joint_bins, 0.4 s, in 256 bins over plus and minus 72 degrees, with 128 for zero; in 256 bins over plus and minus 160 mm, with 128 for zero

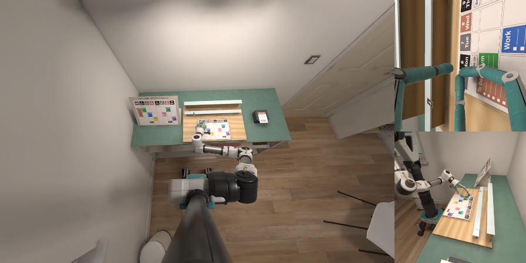R joints 33 26 -87 99 -20 -85 -60, 577 -70 62, 79 -21 -58, -45 45 -78, 8, tips 0 -19 200, 5 2 198, -5 2 198. Torso joints 494. Base. Camera 33 -8 1194, 38 -1 -93, -2 -100 0

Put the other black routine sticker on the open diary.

133 123 116 111 109 138 127 7 128 128 128 128 128 128 128 128 128 128 128 128 128
